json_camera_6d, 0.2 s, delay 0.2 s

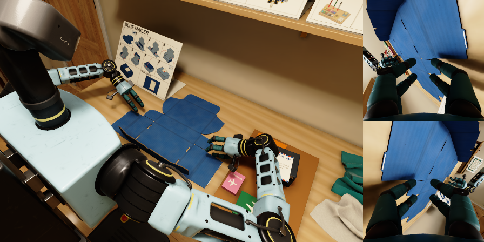R 125 108 855, -67 10 73, -67 -50 -54, 25, tips 18 -21 131, 19 21 131, -19 21 131, -19 -21 131. L -205 -68 1017, 61 79 11, -21 3 98, 27, tips 18 21 131, 19 -22 131, -19 -21 131, -19 21 131. Base. Camera 743, 2 -69 -72
{"right": {"position": [0.125, 0.108, 0.855], "rotation": [-0.309, 0.860, -0.405, -0.675, -0.499, -0.544], "gripper": 0.025, "thumb": [0.018, -0.021, 0.131], "index": [0.019, 0.021, 0.131], "middle": [-0.019, 0.021, 0.131], "ring": [-0.019, -0.021, 0.131]}, "left": {"position": [-0.205, -0.068, 1.017], "rotation": [-0.766, 0.616, -0.183, -0.210, 0.029, 0.977], "gripper": 0.027, "thumb": [0.018, 0.021, 0.131], "index": [0.019, -0.022, 0.131], "middle": [-0.019, -0.021, 0.131], "ring": [-0.019, 0.021, 0.131]}, "base": [0.000, 0.000, 0.000]}

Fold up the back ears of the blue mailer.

{"right": {"position": [0.138, 0.090, 0.886], "rotation": [-0.577, 0.580, -0.575, -0.512, -0.805, -0.299], "gripper": 0.025, "thumb": [0.018, -0.020, 0.131], "index": [0.019, 0.022, 0.131], "middle": [-0.019, 0.020, 0.131], "ring": [-0.019, -0.022, 0.130]}, "left": {"position": [-0.176, -0.078, 1.041], "rotation": [-0.593, 0.570, -0.569, -0.533, 0.253, 0.808], "gripper": 0.026, "thumb": [0.018, 0.022, 0.131], "index": [0.019, -0.021, 0.131], "middle": [-0.019, -0.021, 0.131], "ring": [-0.019, 0.021, 0.131]}, "base": [0.000, 0.000, 0.000]}
